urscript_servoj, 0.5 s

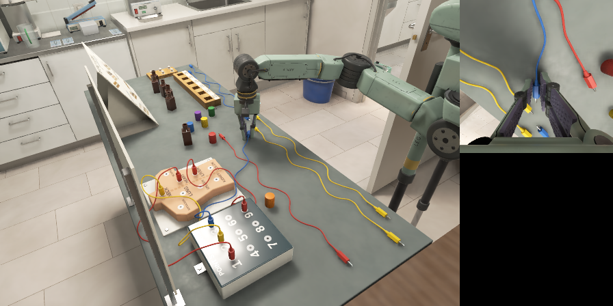R joints 94 99 -84 77 -82 98 -69, 573 -484 18, 0 0 -100, 80 -59 0, 13. Torso joints 568. Base. Camera 1032 283 611, -35 -71 -60, -87 49 -7
servoj([1.6340, 1.7340, -1.4634, 1.3483, -1.4340, 1.7100, -1.2009])
rq_move(227)
set_torso([0.568])
set_base([0.000, 0.000, 0.0000])

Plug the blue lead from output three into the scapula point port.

servoj([1.6011, 1.7838, -1.4000, 1.2402, -1.3521, 1.7745, -1.1959])
rq_move(231)
set_base([0.000, 0.000, -0.0001])
